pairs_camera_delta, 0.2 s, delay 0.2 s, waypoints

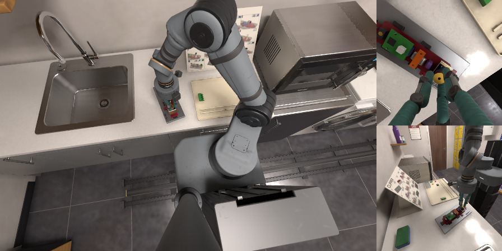R -89 -103 781, 0 36 93, 98 -17 7, 22. Base. Camera 764, 0 -36 -93

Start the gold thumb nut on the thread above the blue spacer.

position x=+1 y=+3 z=+4 rotation rx=-0.2 ry=+19.2 rz=+49.4 grip=-22 | base forward=+0 left=+0 turn_left=+0.0
